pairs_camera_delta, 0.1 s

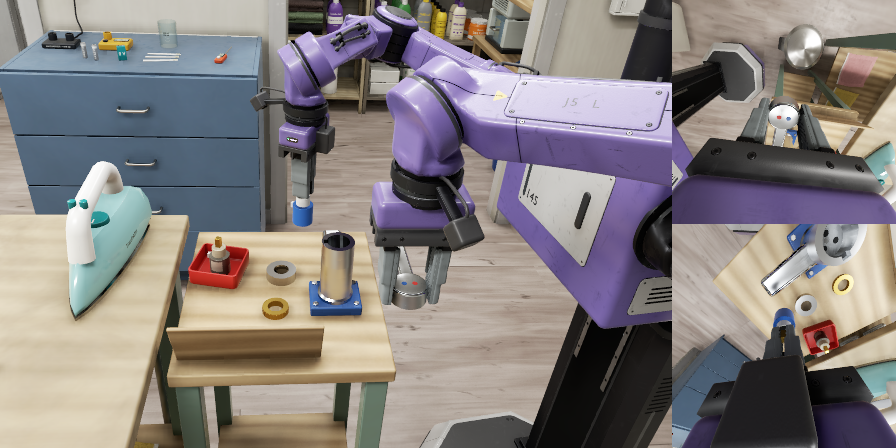R -55 -61 952, -6 84 54, -35 49 -80, 8. L 81 71 626, -5 84 54, -100 0 -9, 41. Base. Camera 623, 5 -84 -54

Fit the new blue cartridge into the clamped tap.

R: position x=+32 y=+0 z=-62 rotation rx=+0.7 ry=-11.3 rz=-7.3 grip=-8 | L: position x=+0 y=+0 z=+0 rotation rx=+0.1 ry=-0.1 rz=+0.0 grip=-10 | base forward=+0 left=+0 turn_left=+0.0
